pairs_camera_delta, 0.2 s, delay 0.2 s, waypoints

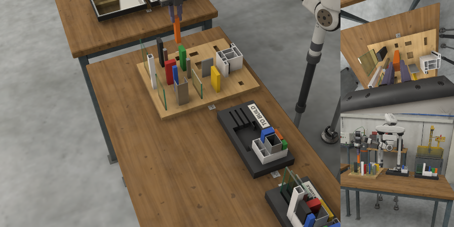R 21 -345 1477, 8 67 74, 94 -30 17, 16. Base. Camera 1071, -8 -66 -74

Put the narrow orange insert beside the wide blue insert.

position x=+38 y=+44 z=-71 rotation rx=+0.7 ry=+0.5 rz=-0.3 grip=-16 | base forward=+0 left=+0 turn_left=+0.0
